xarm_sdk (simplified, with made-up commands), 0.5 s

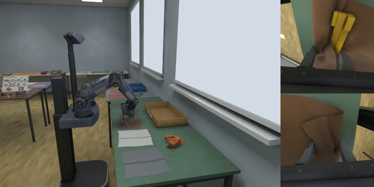R 421 -123 35, -41 14 -90, -91 -1 41, 51. L 419 -43 33, -40 -29 -87, 91 1 -42, 49. Base. Camera 312 -1622 688, 17 95 -25, 99 -17 0
right.set_servo_cartesian([421.3, -123.4, 35.3, 155.4, 7.9, -92.8])
right.set_gripper_position(396)
left.set_servo_cartesian([419.0, -43.4, 33.3, -154.5, 15.2, 97.7])
left.set_gripper_position(375)
base.move(0.0, 0.0, 0.0)

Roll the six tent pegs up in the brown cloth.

right.set_servo_cartesian([422.7, -126.4, 40.7, 141.9, 7.0, -94.6])
right.set_gripper_position(360)
left.set_servo_cartesian([420.1, -46.5, 38.6, -140.5, 13.0, 101.1])
left.set_gripper_position(332)
